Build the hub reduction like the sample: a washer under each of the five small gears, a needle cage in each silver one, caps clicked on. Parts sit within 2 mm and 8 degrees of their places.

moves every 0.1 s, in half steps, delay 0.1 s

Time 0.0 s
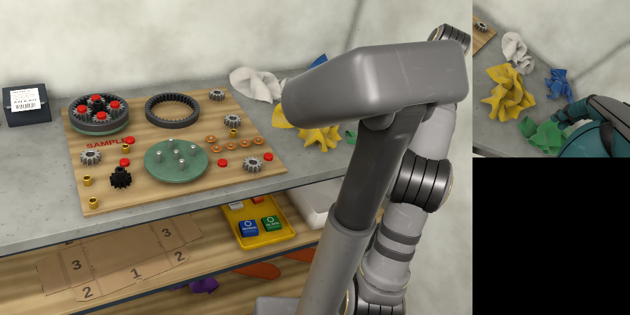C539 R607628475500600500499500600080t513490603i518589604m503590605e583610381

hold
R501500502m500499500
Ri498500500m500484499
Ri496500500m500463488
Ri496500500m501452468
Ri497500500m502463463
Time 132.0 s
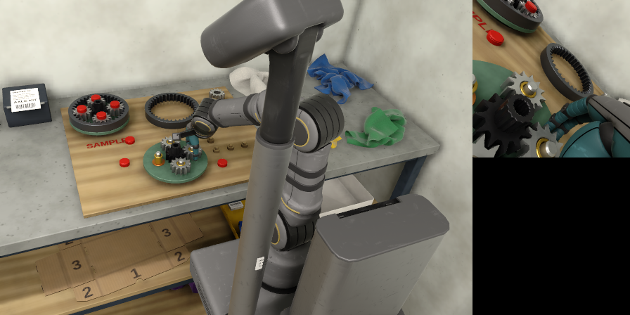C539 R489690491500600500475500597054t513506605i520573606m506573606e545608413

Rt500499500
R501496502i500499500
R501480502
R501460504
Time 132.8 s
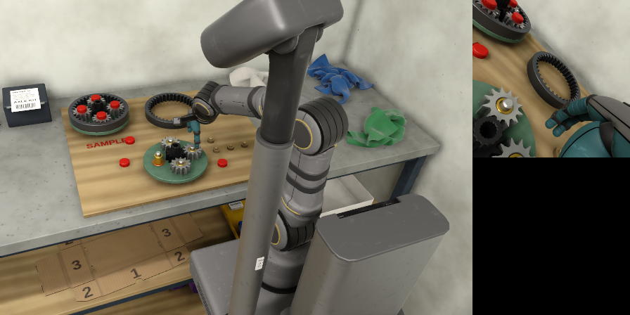C539 R490677496500600501476499597063t513502605i520578606m506578606e546608412

R523482620506506501500
R523494627508506502500
R523500627508506502500
R523500627508506502500
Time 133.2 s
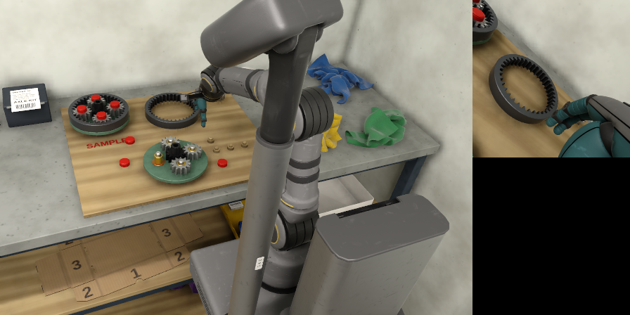C539 R494675517499600505480495598066t513500605i520579606m506579606e541609425

R524502629508506502500
R524500629508506502500
R524502629508506502500
R523500627508508502500
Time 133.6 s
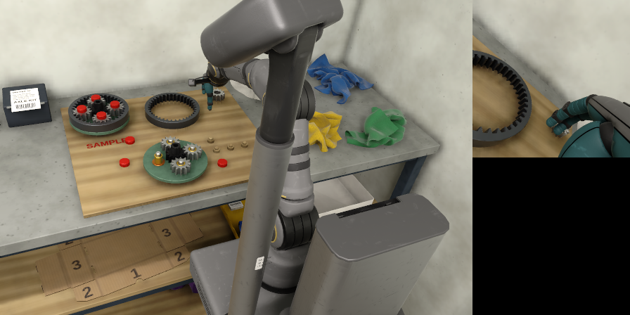C539 R498675540499600509483491598066t513500605i520579606m506579606e536614440

R523500627508508502500
R522502625508506502500
R522506625508506502500
R520514619507506503500
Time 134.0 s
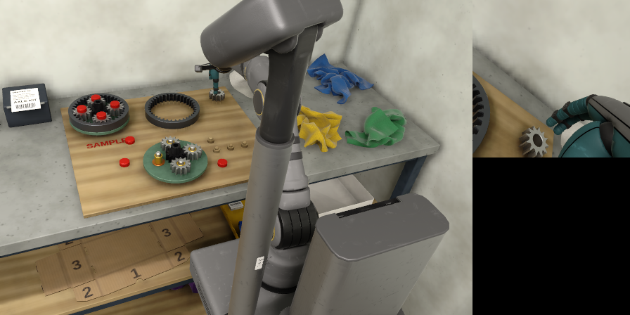C539 R502675562499599513487487598066t513500605i520579606m506579606e534625456

R518536601507506503500
R514556578507504503500
R507564546506504501500
R504556524
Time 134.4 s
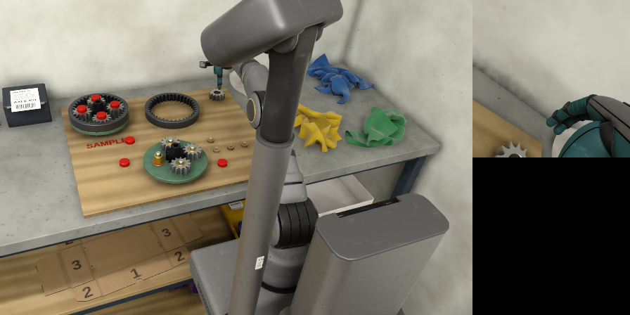C539 R505683576498599516490484598066t513500605i520579606m506579606e533640468

R501536509
R501518502503500501500
R500504500
hold
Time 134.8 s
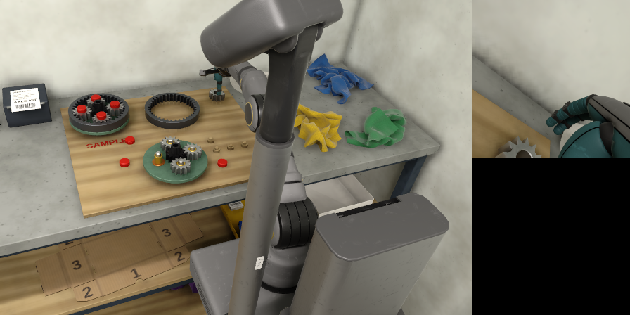C539 R505688578498599517491483598066t513500605i520579606m506579606e532641469

hold
R500512500
R502524499
R502536499
R500536500
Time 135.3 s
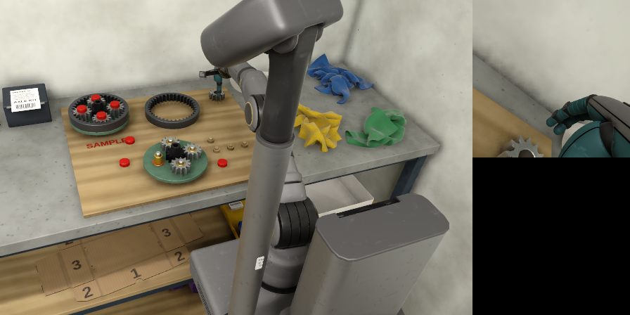C539 R505690578498598517491483598066t513500605i520579606m506579606e532641469

R500534500
R500526500
R502516499
hold
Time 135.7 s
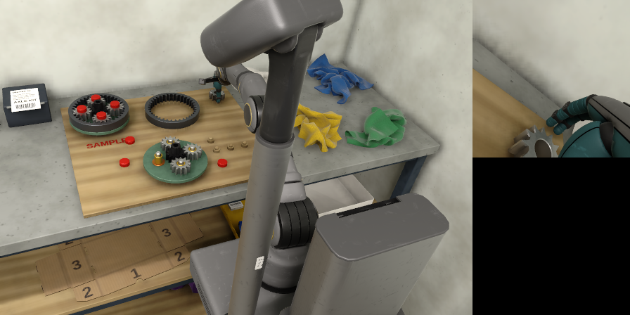C539 R505696578498599517491483598066t513500605i520579606m506579606e532642469

hold
Rt500502500i500498500m500498500
Rt500504500i500496500m500495500
hold
Rt500505500i500496500m500495500
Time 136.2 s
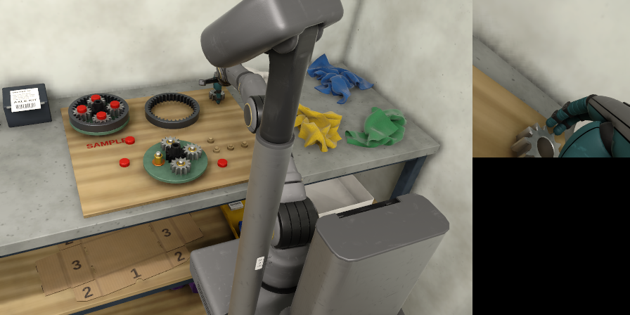C539 R505696577498599517491483598062t513501605i520576606m506576606e532642469

Ri500496500m500495500
Rt500505500i500496500m500495500
Rt500505500i500496500m500495500
Rt500505500i500496500m500495500
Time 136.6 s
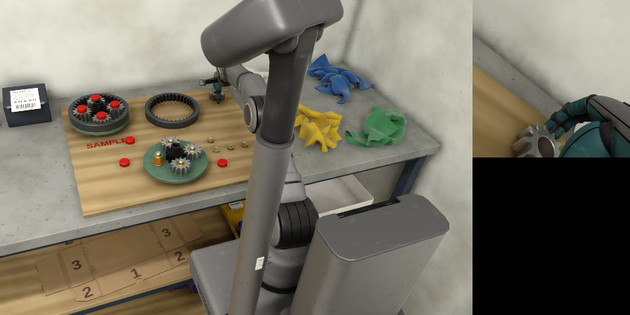C539 R505696577498599517491483598055t513503604i520572606m506570606e532642469

Rt500506500i500496500m500494500
Rt500506500i500496500m500499500
Rt500506500i500495500
Rt500506500i500495499
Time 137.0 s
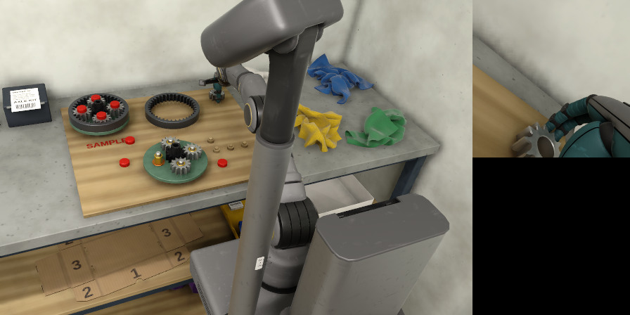C539 R505696577498599517491483598047t513507604i520567606m506566606e532642469

Rt500506500i500495499
Ri500498500m500497499
Rt501512499i500496499m500493498
Rt501520497i499492499m499489497
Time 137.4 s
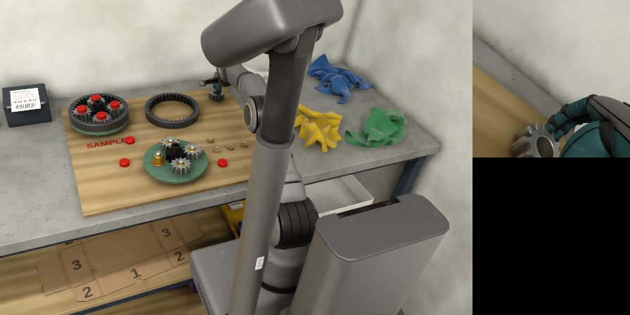C539 R505696577498599517491483598043t512509604i520564605m506566605e532642469

Rt502520497i499490498
Rt502521496i499488498m499491498
Ri499488498m500490498
Ri499488498
Rt501521496
hold
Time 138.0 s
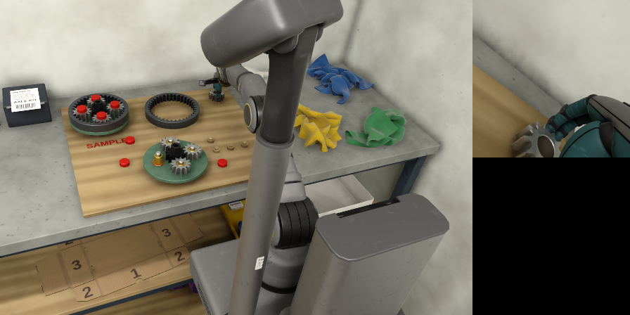C539 R505696577498599517491483598037t513512604i519562605m506562605e532642469

R500498500
R500482500i499488498m499490497
R499458498t501519497i500490498m499491498
R495424489500498500500t501516498i500491499m499493499
R492400474500496500500t502518497i500491498m500492498
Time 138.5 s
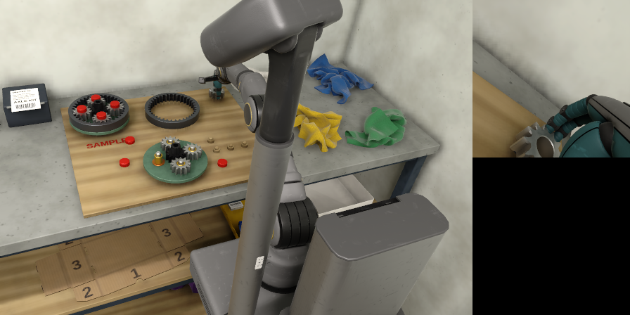C539 R505691577499599517491483598037t512512604i520562605m505562605e532641468

R481396447t502521496i499490498m500491497
R473408424500496500500t502523496i499489498m500490497
R462436400500496500500m499490497
R458462388500494500500t502523495i499488497m499489497
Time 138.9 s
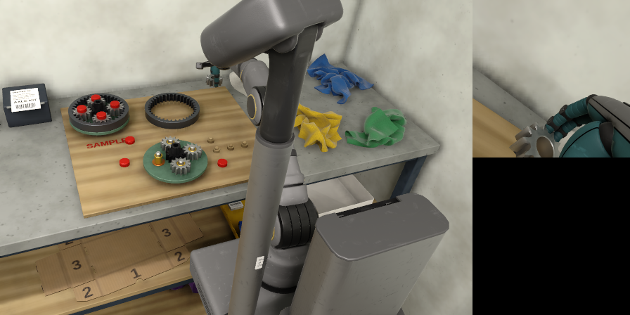C539 R500675566498598517488482598036t512512605i520562606m506561605e532628458

R456482380500494500500t502523495
R456492378498494501500
R453498377498494501500
R453500377497494499500
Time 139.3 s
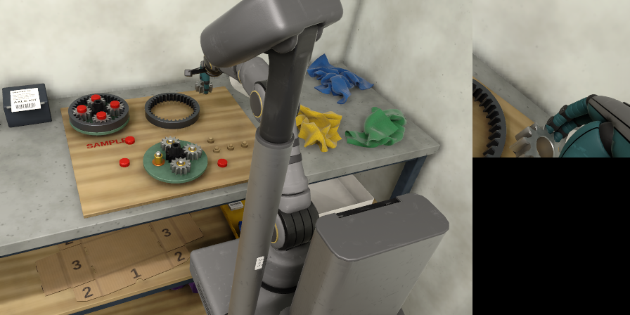C539 R492673545497598518485482597036t512512605i520561605m506561605e532616441

R453500377499494498500
R453498377499494498500
R453498377500494500500
R453498377
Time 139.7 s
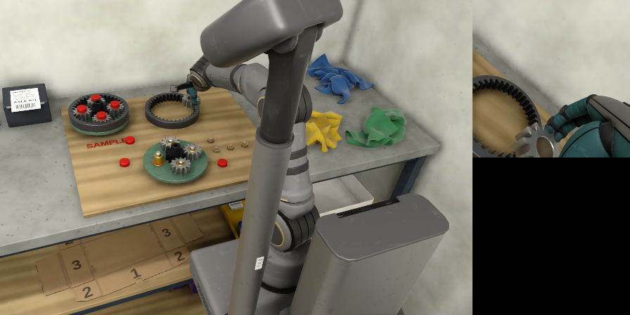C539 R484673523497598518481482597036t512512605i520561605m506561605e535611428

R453500377498496501500
R453500377498494501500
R454500382497494499500
R456502385499494498500
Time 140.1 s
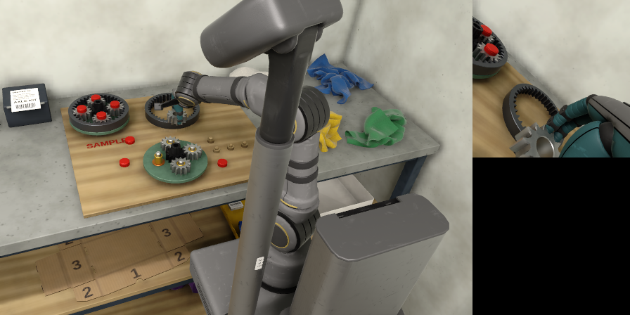C539 R476673504496598517479482596036t512512605i520561605m506561605e540609420

R458506391
R462514400500496500500
R472524427498496501500
R483530456
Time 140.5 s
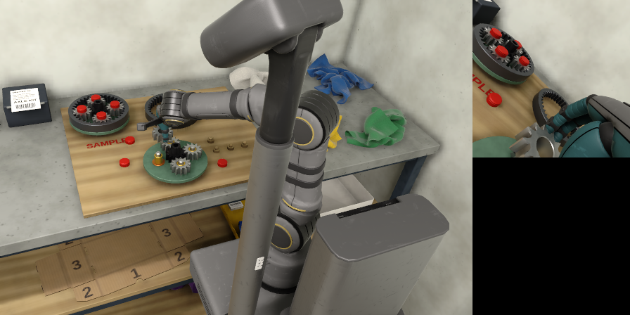C539 R468675484496598517476482595036t512512605i520561605m506561605e544608415

R493524483
R498512494
hold
hold
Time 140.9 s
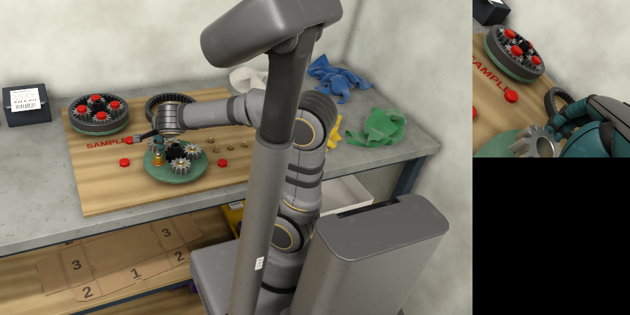C539 R467679481496598517475483595036t512512605i520561605m506561605e543608415

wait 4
R502498503
hold
hold
R502512499
R503526498500502500500
R503534498
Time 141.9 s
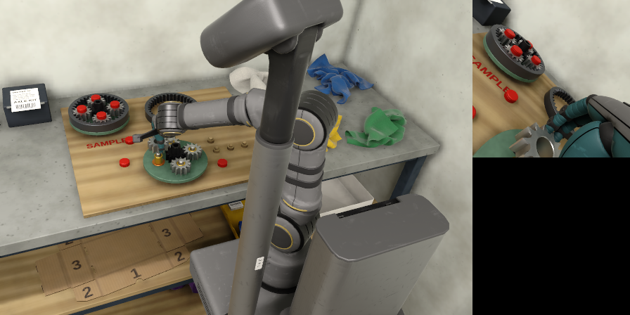C539 R467680482496598517475483595036t512512605i520561605m506561605e543608415

R502530499
R502524499
R501522502
R501526502
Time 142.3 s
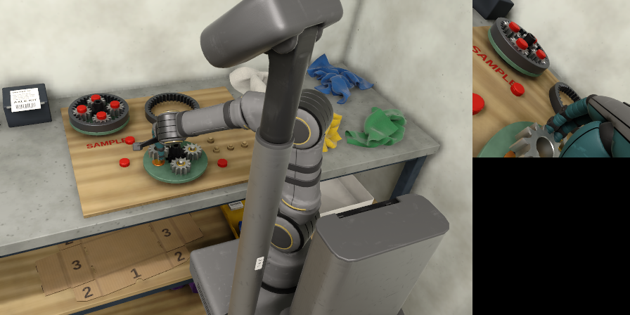C539 R468685481496598517476483595036t512512605i520561605m506561605e541608416

R501528502
R501522502
hold
R501502502
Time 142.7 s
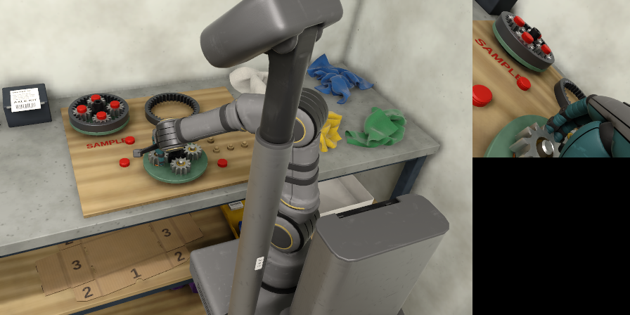C539 R468690481496598517476483595036t512512605i520561605m506561605e539609418

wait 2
Ri499489498
Rt501516497i500495499m499495498
Rt501502500i500505500m500506500
Rt500493500i500512500m500513500
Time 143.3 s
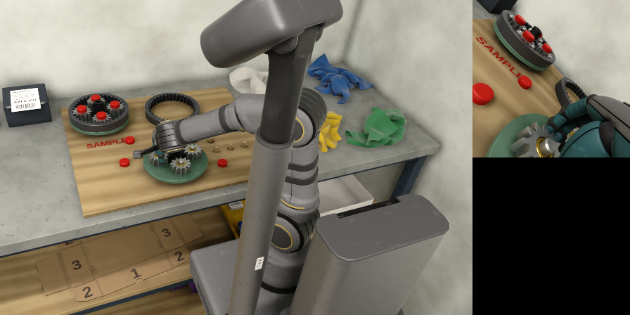C539 R468690481496599517476483595038t512512605i520563605m506562605e539609418

Rt500491500i500513500m500513500
R501500502t500491500i500511500m500510500
Rt500495500i500504500m500504500
Rt500499500
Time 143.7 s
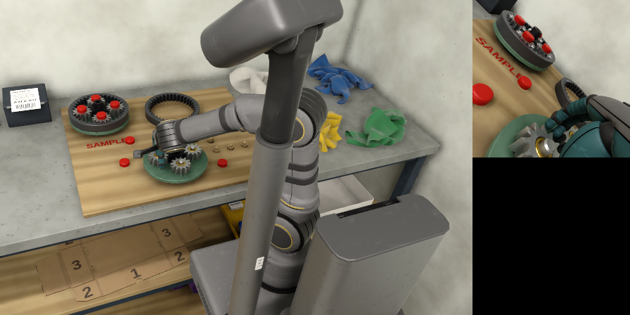C539 R468690481496598517476483595060t512503605i520576605m506575605e539609418

R501496502i500499500
R501478502
R499452503
R493420512497502499500
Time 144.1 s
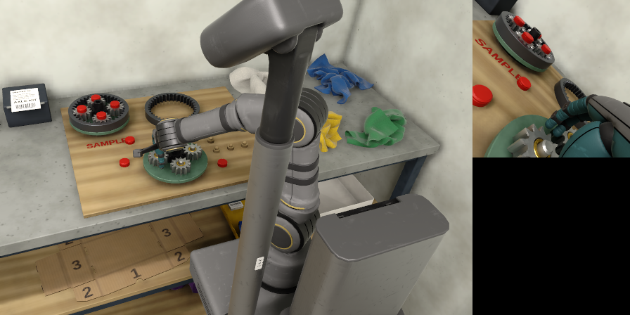C539 R467687481496598517476483595059t512504605i520575605m506575605e540608417

R479402526494502499500t500502500i500498500m500497500
R454414553492504498500t500507500i500492500m500495500
R432442577491504497500t500509500i500496500
R413472597489504498500t500504500i500496500m500495500
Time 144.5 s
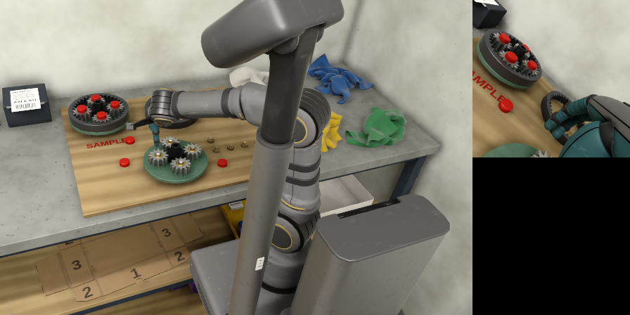C539 R461672488497599513478487597049t512509605i520570606m506571605e537609420

R410494602489504498500t500503500i500496500m500495500
R416522593490504500500i500499500m500499500
R430548579490504500500t501509499i500496499m500496499
R452572554492502498500t500499500i500499500m500499500
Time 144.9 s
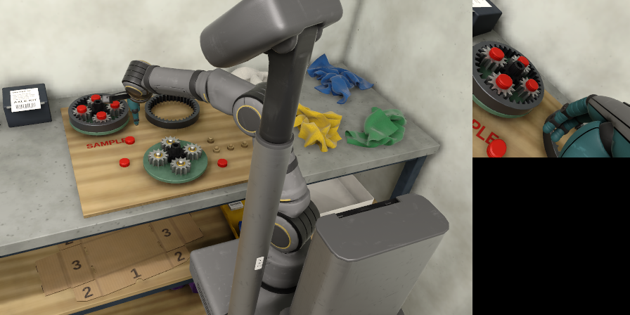C539 R446674504499600505480494598042t512512605i520567605m506568605e520617434

R474584532492502498500t501507499i500495499m500495499
R491582516493502500500t500498500i500499500m500499500
R497568507493502500500
R501542502
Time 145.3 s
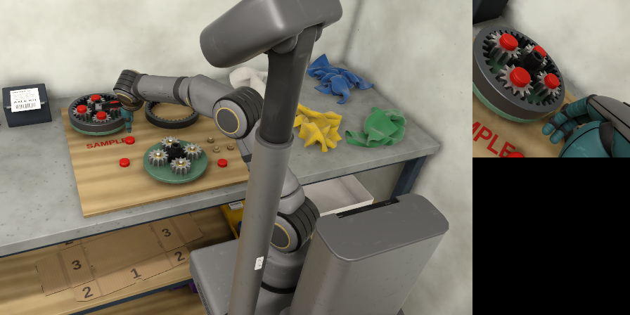C539 R443688508500600500481500598037t513515604i520564605m506565605e513623439

Ri500501500
R503504501m500501500
hold
hold
R500516500
